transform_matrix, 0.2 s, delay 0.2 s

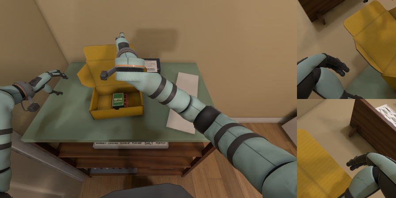R 599 32 273, 70 6 -71, 70 6 71, 81, tips 13 -11 103, 18 89 104, 3 90 105. L 566 297 158, 47 -33 -82, -77 30 -56, 56, tips 13 -5 105, 18 -74 106, 3 -74 105. Base. Camera 122 -8 541, 64 -9 -76, -12 -99 1
right matrix: -0.089 0.704 0.705 0.599 0.996 0.064 0.061 0.032 -0.003 0.707 -0.707 0.273; gripper: 0.081; thumb: 0.013 -0.011 0.103; index: 0.018 0.089 0.104; middle: 0.003 0.090 0.105
left matrix: -0.430 -0.773 0.466 0.566 -0.896 0.301 -0.327 0.297 0.113 -0.558 -0.822 0.158; gripper: 0.056; thumb: 0.013 -0.005 0.105; index: 0.018 -0.074 0.106; middle: 0.003 -0.074 0.105
base: 0.000 0.000 0.000

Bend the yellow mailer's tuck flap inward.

right matrix: -0.095 0.704 0.704 0.599 0.995 0.067 0.068 0.041 0.000 0.707 -0.707 0.245; index: 0.019 0.090 0.104; middle: 0.004 0.090 0.105
left matrix: -0.518 -0.766 0.380 0.577 -0.827 0.335 -0.452 0.287 0.219 -0.548 -0.807 0.165
